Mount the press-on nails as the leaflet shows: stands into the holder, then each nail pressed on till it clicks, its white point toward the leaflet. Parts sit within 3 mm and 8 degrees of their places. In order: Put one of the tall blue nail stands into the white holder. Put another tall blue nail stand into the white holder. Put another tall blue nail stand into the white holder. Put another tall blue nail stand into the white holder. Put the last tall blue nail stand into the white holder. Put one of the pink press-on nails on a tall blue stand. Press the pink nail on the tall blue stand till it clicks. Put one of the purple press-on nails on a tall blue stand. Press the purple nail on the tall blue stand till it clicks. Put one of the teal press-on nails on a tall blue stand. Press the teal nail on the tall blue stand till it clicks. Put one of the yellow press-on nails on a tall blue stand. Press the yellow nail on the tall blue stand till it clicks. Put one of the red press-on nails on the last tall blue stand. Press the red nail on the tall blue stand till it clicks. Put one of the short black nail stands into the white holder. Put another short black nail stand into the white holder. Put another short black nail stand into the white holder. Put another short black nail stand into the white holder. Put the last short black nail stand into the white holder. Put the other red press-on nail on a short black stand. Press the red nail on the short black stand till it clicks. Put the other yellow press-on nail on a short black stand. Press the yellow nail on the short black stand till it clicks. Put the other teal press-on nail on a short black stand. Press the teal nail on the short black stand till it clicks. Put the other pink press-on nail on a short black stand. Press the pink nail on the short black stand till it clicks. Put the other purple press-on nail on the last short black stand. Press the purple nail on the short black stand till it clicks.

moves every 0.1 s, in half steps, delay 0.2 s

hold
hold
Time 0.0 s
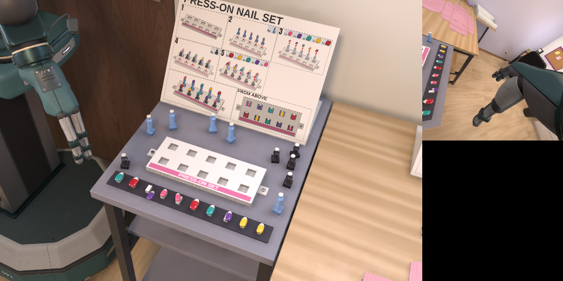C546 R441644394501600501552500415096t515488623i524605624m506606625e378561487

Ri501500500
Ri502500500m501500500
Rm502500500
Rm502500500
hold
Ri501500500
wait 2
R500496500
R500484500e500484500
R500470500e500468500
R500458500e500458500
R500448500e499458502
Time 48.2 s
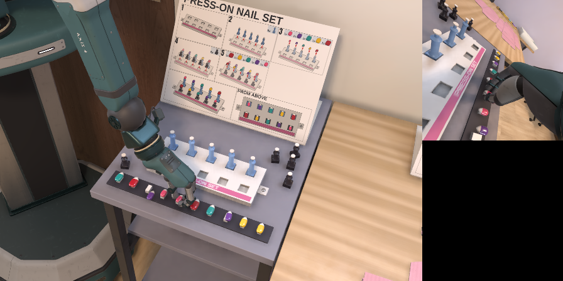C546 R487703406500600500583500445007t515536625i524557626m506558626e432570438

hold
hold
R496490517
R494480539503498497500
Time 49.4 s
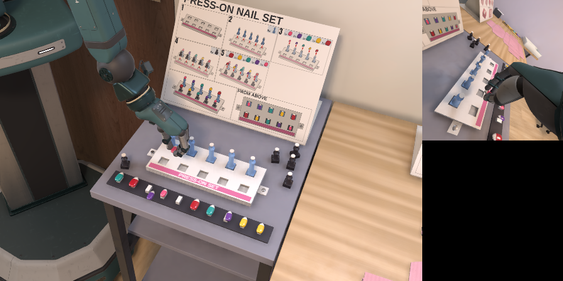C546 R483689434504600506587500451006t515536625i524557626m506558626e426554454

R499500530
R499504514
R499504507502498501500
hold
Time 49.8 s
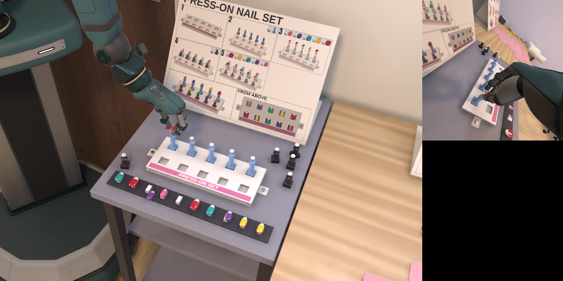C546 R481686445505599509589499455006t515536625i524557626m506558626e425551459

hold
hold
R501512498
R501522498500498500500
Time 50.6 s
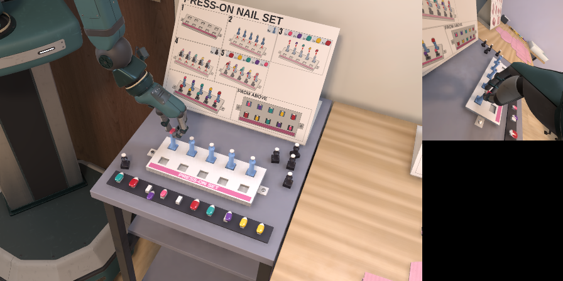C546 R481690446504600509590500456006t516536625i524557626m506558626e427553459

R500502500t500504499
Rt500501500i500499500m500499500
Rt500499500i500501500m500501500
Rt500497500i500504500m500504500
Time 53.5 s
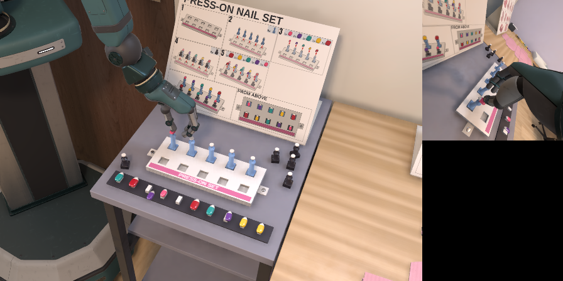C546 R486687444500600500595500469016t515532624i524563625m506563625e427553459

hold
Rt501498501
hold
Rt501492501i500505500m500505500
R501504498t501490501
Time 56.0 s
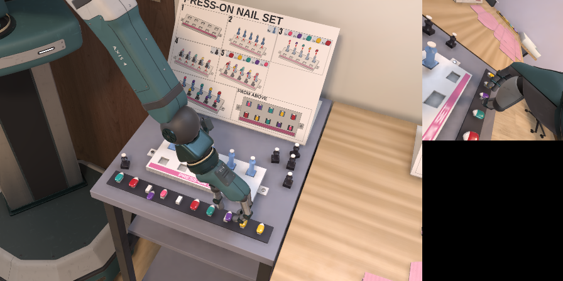C546 R515699394500600500585500448028t515525624i524568625m506568625e439581437

hold
R500514500t500504500i500496500m500495500
R499524502
R499522502t500504500i500496500m500495500
R499514502t500504500i500496500m500495500
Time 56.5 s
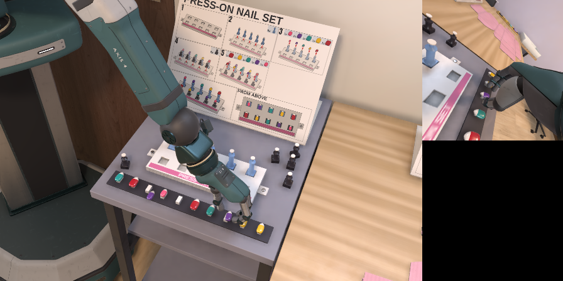C546 R515701394500600500585500448024t515527624i524566625m506565625e439581437

Ri500496500m500495500
R500502500t499503500i500496500m500495500
Rt499503500i500496500m500495500
Rt500504500i500496500m500495500
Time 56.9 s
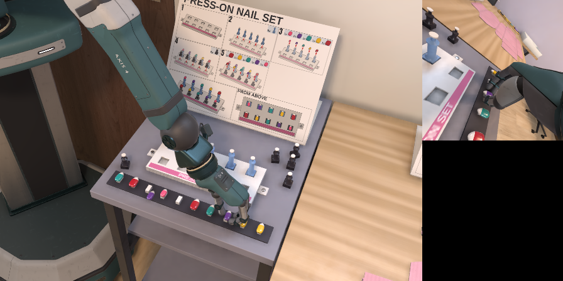C546 R515704395500600500585500448014t516531624i524561625m506559625e440584436

Rt500502500i500496500m501500500
Rt500499500i500495500
Rt500502500i500500499m500498499
R499498502t500505499m500496499
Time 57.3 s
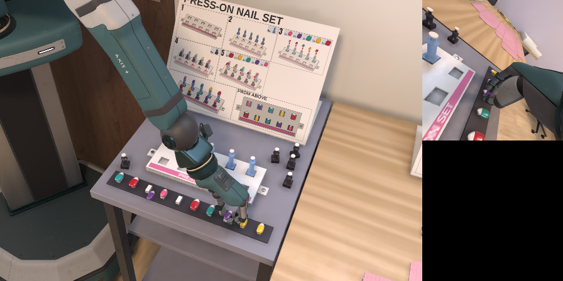C546 R515704395500600500585500448009t515532625i524557625m506557626e440584436

R497482507i500501500
R489466520500498500500i500499500
R478458546501496498500
R465458572503496500500
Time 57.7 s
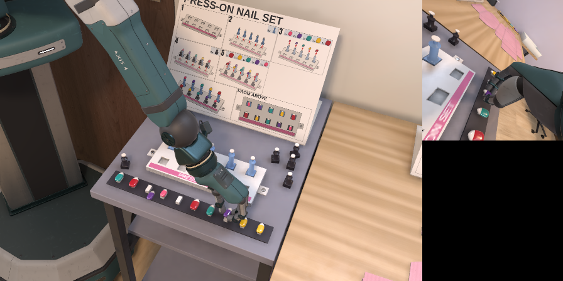C546 R515702395500600500585500448009t515533625i524558625m507556626e440582437

R458462587503494500500
R457466594503492500500
R456468596503492500500
R456470596503492500500
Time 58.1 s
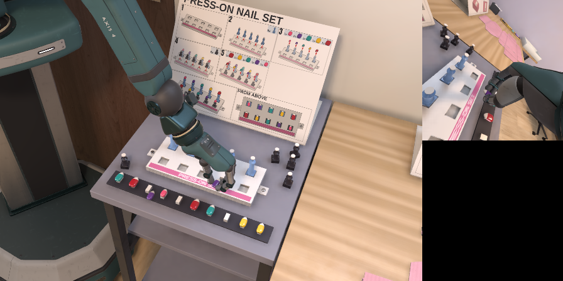C546 R507693411501600501588499452009t515533625i524557625m507556626e435569443

R456476596504490501500
R458482592504490501500
R468490574503492500500
R478498552503494500500
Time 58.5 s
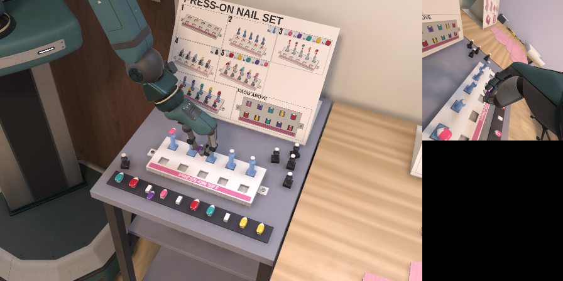C546 R497687431502600503591499458009t515533625i524557625m507556626e430558453

R489504530
R497506513
R501504506
hold
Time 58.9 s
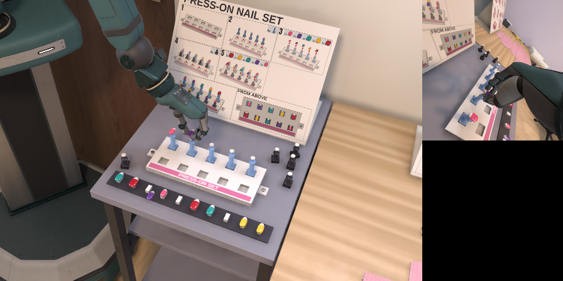C546 R493686440502600505592500461009t515533625i524557625m507556626e428554458

hold
hold
R502506501497496500500
R502510501496492502500
R503512500496492502500
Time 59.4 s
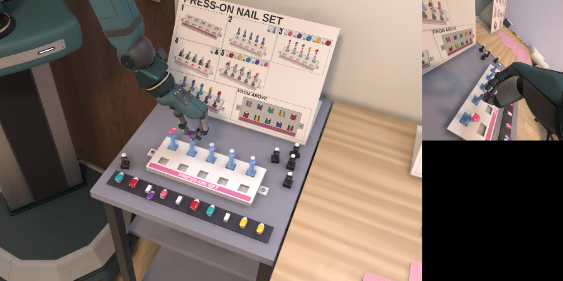C546 R493687441502600505592500461009t515533625i524557625m507556626e428555458

R500514500
R500510500499498502500
hold
hold
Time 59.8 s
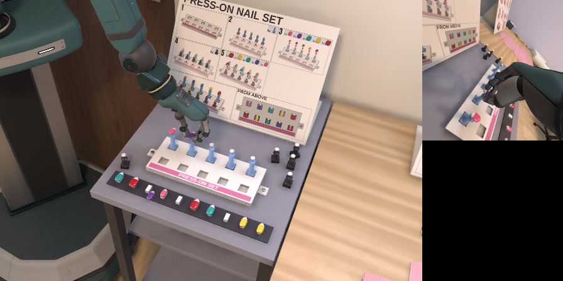C546 R493689441501600502594500465009t515533625i524557625m507556626e430556458

hold
Rt500502499i500499500m500498499
Rt499500500i500499500m500499500
Rt500498500i500502500m500502500
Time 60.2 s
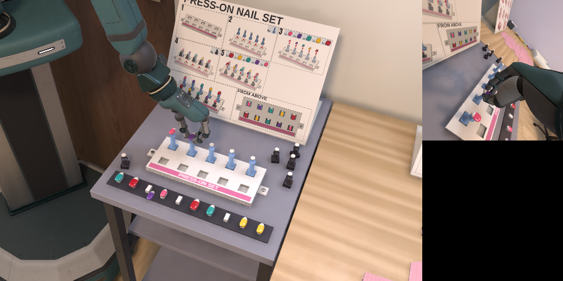C546 R493690441500600502594500466009t515533625i524557625m507556626e431557458

Rt500496500i500505500m500505500
hold
Rt500498500m500505500
Rt500501500
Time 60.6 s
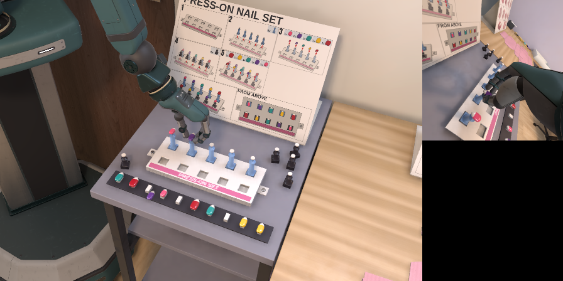C546 R493690441500600502594500466014t515530625i524560625m507559626e431557458

Rt500502500i500501500
R500498500
Rm499500499
R500494500t500501500
R500490500
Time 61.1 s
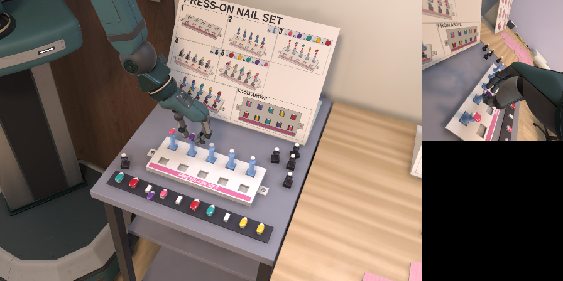C546 R493690441500600502594500466017t515530625i524562625m507563626e431557458

R500486500
R502486501498498499500
R503490503497496500500
hold
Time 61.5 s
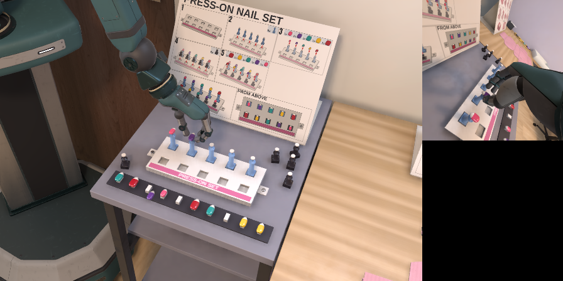C546 R494688441500600502594500466016t515531625i524562625m506563625e429555458

hold
hold
R507500495
R515500491
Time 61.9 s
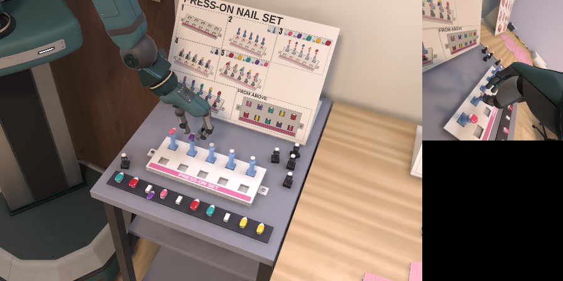C546 R494686441500600501595500468016t515531625i524562625m506563625e429555459

R516500490
R513502493499498502500
R505504497
R501506498
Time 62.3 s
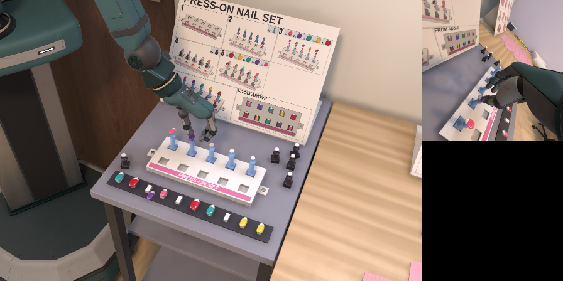C546 R496686440500600501595500467016t515531625i524562625m506563625e429555458

R497508500
R497510500
R497514500
R497516500
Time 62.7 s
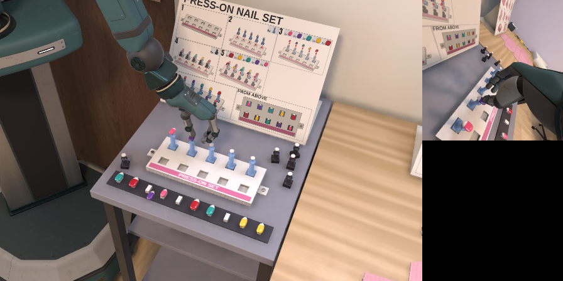C546 R497687439500600500595500468016t515532624i524562625m506563625e430556458

Rt500498500
hold
hold
Rt500497501
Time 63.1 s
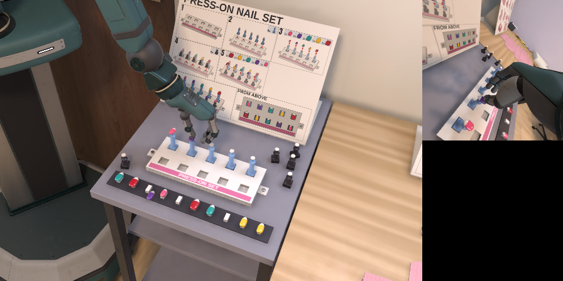C546 R497688440499600500595501468014t515533624i524562625m506563625e431557458

Rt500490501i500507500m500507500
R500504500t500488501
R501494496t500487501
R504488483500504497500t500490501
R506484464500508497500t500497500
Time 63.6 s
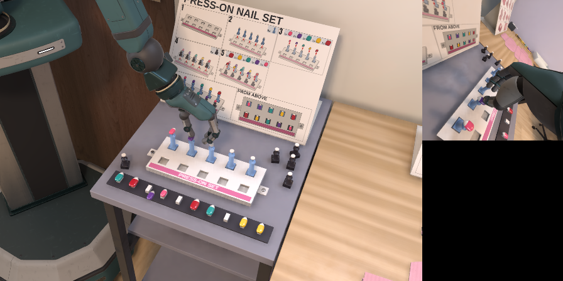C546 R497687440499600500595501468025t515528624i524567625m506568625e430557458

R512498435500512500500t500503500
R516514410500516500500t500505500
R519526397500516500500
R519532394498516499500
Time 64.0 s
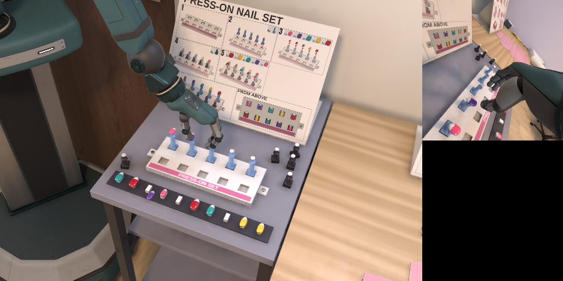C546 R499686432500600500593500463034t515520624i524569625m506570625e430557455

R516538397498516499500
R516540405498514499500
R512536428500510500500
R506530451498506499500
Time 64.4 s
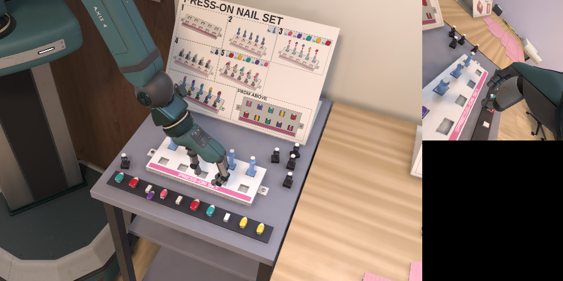C546 R503693410500600500588500452030t515524625i524569625m506570625e433566444

R501518473498504499500
R500510490
hold
hold
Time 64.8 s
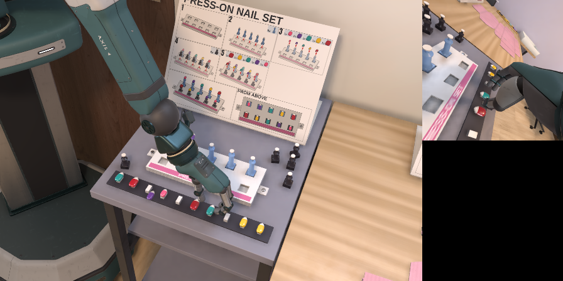C546 R505699399500600500585500447030t515524625i524569625m506570625e436574438

hold
R498512499t500505500i500495500m500496500
R501524498
R501522498t500505500i500495500m500496500
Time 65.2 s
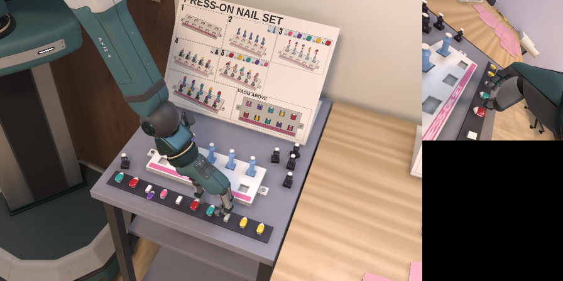C546 R505699398500600500585500447030t515524625i524569625m506570625e436575438

R500512500t500505500i500495500m500496500
R499506502t500504500i500495500m500496500
Rt500505500i500495500m500496500
Rt500505500i500494500m500496500
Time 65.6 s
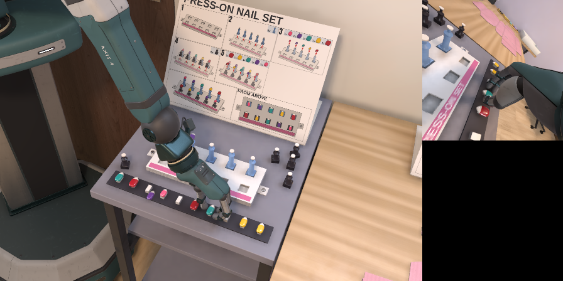C546 R505703398500600500585500447019t515530625i524563625m506565625e437578437

Rt500505500i500495500m500496500
Rt500501500i499499500m501500500
Rt500504498i499498499m500499499
hold
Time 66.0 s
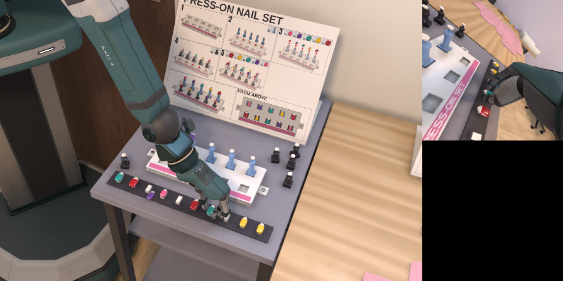C546 R505704398500600500585500447010t515534625i525558626m506561626e437578437

R500498500t500506498i500496499m500497499
R499482507
R499464520500498500500
R499454548501494498500
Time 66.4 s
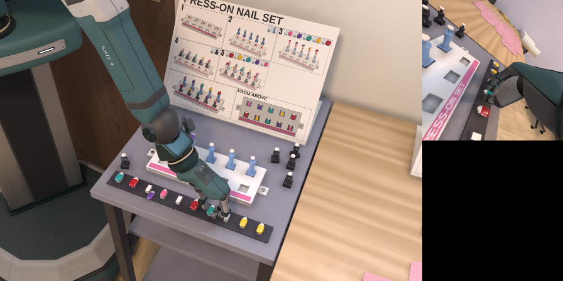C546 R505703399500600500585500447010t515534624i524558626m506561625e437578437

R499452574501492498500
R499454590503490500500
R500456598503488500500
R502462599503486500500t502505499i499497499
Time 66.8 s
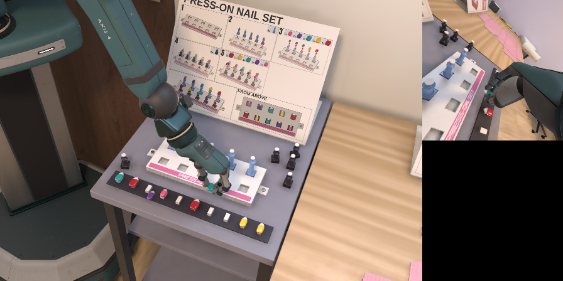C546 R505694410501600501587499451010t515534624i525557626m507561625e435569443

R501472594503488500500
R501484575503490500500
R501494555503492500500
R502502532
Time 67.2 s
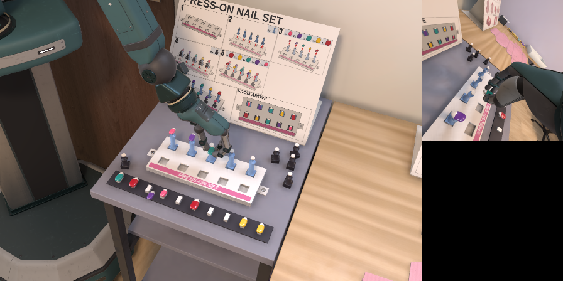C546 R505686430502600503591499459010t516534624i524557626m507560625e432560453

R501504514
R501504506
hold
R502500501
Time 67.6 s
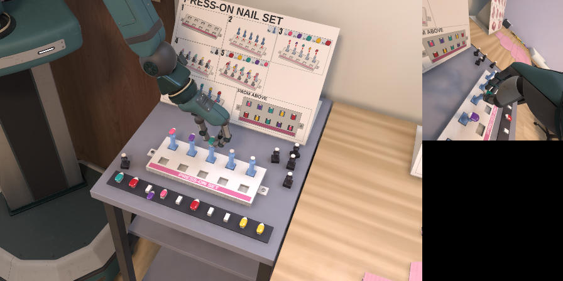C546 R505687436502600504592500462010t516534625i524557626m507560625e432559456

hold
hold
R500502500503504500500
R500506500505508497500
R498508499507510495500
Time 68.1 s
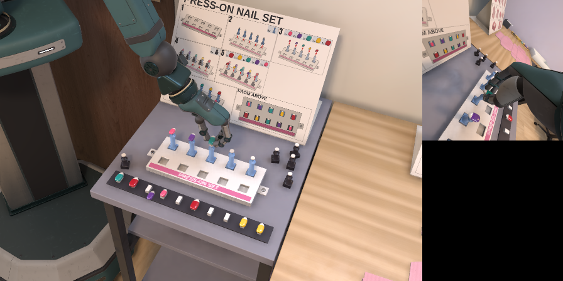C546 R505687436502600504592500462010t516534625i524557626m507560625e433559456

R497508500507510498500
R497510500507508498500
R500512500504506498500
R500508500
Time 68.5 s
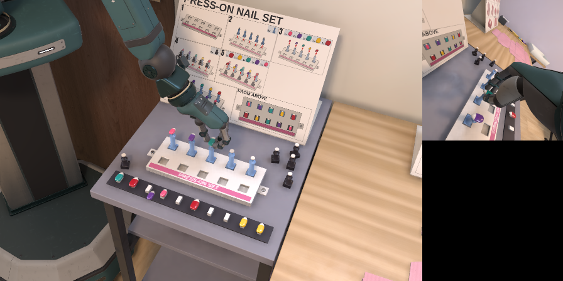C546 R505688436504600509589500455010t516534625i524557626m507560625e433560456

hold
hold
Rt500503500i500499500m500499500
Rt500499500i500499500m500499500
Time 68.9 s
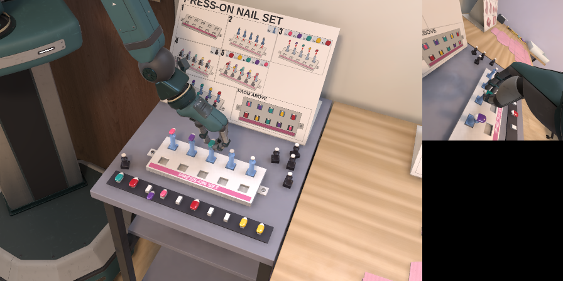C546 R505690436505599510588500453010t516534625i524557626m507560625e434561456

Rt500498500i500502500m500502500
Rt500497500i500503500m500504500
hold
Rt500499500i500505500m500501500
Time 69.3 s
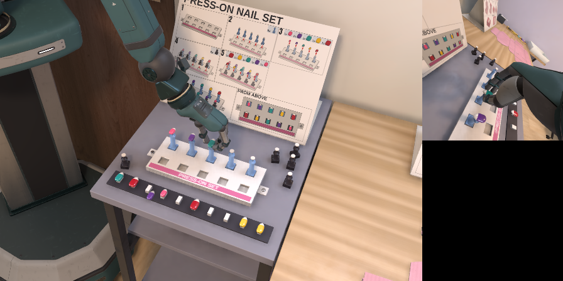C546 R505690436505599510588500453013t515532625i525559626m507561625e434561456

Ri499503500m500499500
Ri499502499
Ri499500499
R500498500
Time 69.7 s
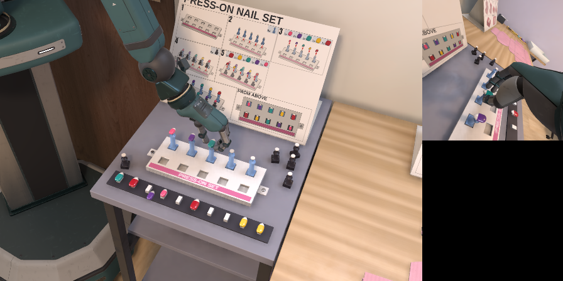C546 R505690436505599510588500453017t515531625i524563626m507563625e434561456

R500494500
R500490500
R500486500497496500500
R504486501492488504500
R506490502491486505500
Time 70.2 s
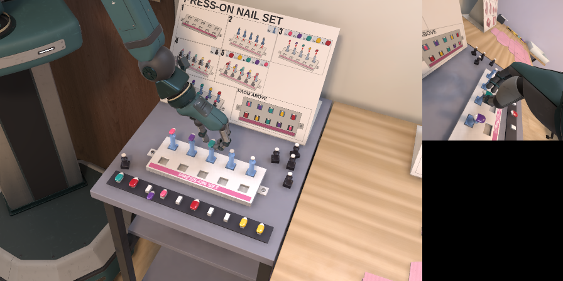C546 R505689436505599510588500453017t515531625i523563625m507562625e434560456

hold
hold
hold
R509498495496494502500
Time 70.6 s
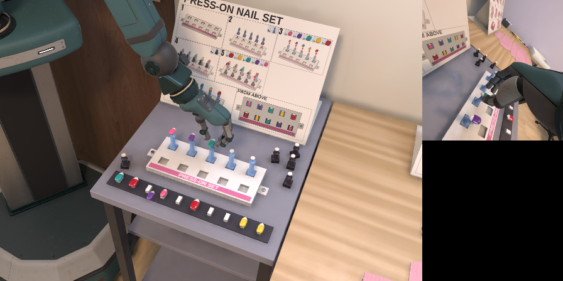C546 R506687436502600505592500460017t515531625i523563625m507562625e433559457

R518498491492488504500
R516502493493490502500
R514502496494492501500
R507504498
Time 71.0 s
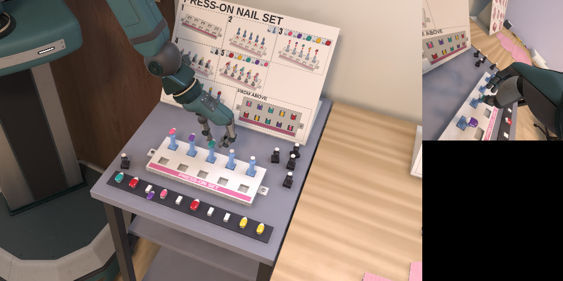C546 R508686435501600502593500464017t515531625i523563625m507562625e433560456

R501506498
R498508499
R497512500
R497514500
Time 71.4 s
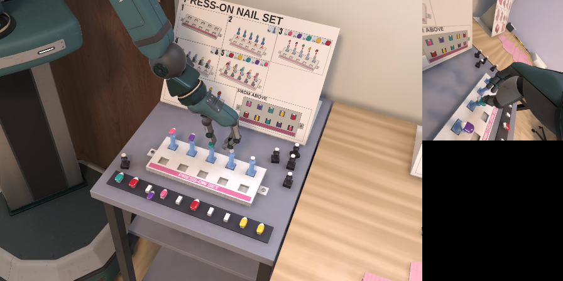C546 R510687435500600500595500468017t516531625i523563625m507562625e434561456

R497516500
Rt499499500
hold
hold
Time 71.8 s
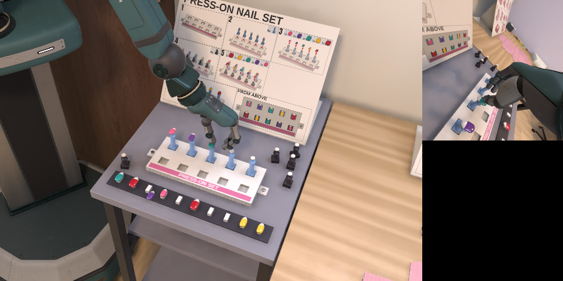C546 R509687435501600500595499468016t515531624i523563625m507562625e435562456

hold
R498504499t500491500i500506500m500506500
R501496496t500490500
R504488485500502500500t500490500
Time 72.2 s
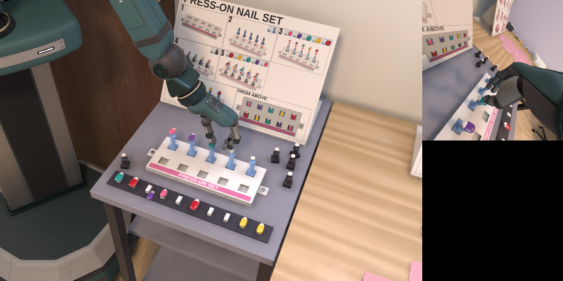C546 R509687435500600500595500468015t515532624i523563625m507562625e435562456

R507484472500504500500t500495500
R516492449500508500500t500501500
R525506425500512500500
R528518412500514500500t500503500
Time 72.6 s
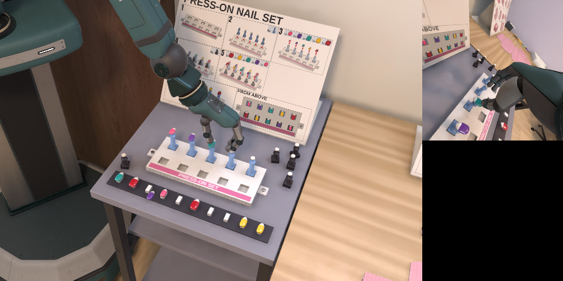C546 R510685432500600500594500466031t515522624i523569625m507568625e434561455

R528524409498514499500
R526528408498512499500
R526530411498512499500
R525532415498510499500
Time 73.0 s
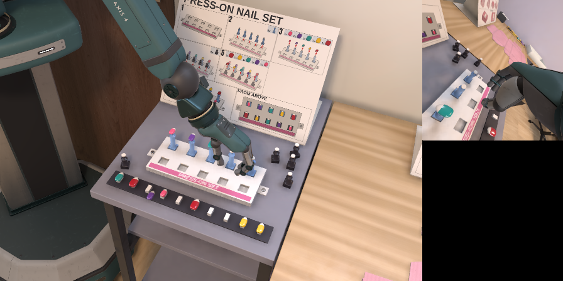C546 R516689415500600500590500457029t515524624i523569625m507568625e437569447

R523532421498510499500
R515530440
R509524461498504499500
R505516481
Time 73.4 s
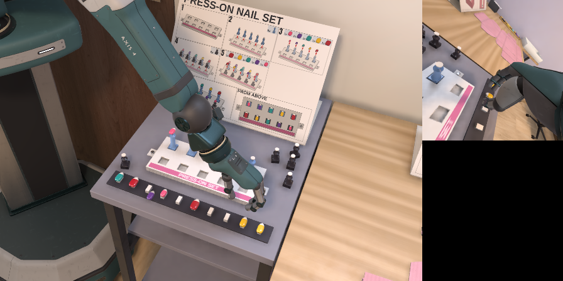C546 R522695397500600500587500450029t515525624i523569625m507568625e440581439

R502510491
hold
hold
hold
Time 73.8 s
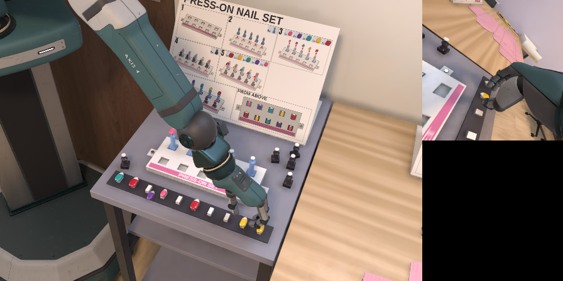C546 R524699391500600500586500449029t515525624i523569625m507568625e441587436

hold
R497512500t500504500i500496500m500495500
R497524500
R498522499m500495500
R500512500t500503500i500496500m500495500
